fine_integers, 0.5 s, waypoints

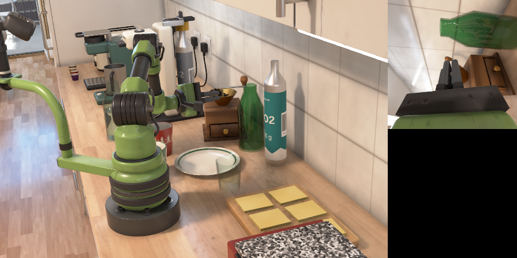R 434 12 170, 78 -63 -4, -21 -20 -96, 3. Camera -893 -658 653, 81 46 -37, 47 -88 -7
43378,1197,17037,-11172,16683,-18414,331

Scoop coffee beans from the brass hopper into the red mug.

41985,2353,19497,-11253,17590,-18759,37
